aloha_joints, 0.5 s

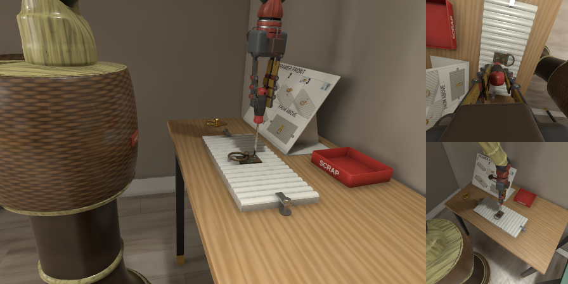R joints -8 14 34 97 0 34 69, 545 71 189, -1 0 -100, -88 -48 1, 31. Torso joints 363. Base. Camera 430 -694 358, -2 93 -37, 100 3 4
[-0.133, 0.253, 0.599, 1.697, 0.007, 0.597, 1.203, 0.23, 0.363, 0.000, 0.000, 0.000]

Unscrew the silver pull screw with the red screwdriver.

[-0.138, 0.265, 0.606, 1.689, 0.000, 0.586, 1.905, 0.00, 0.363, 0.000, 0.000, 0.000]
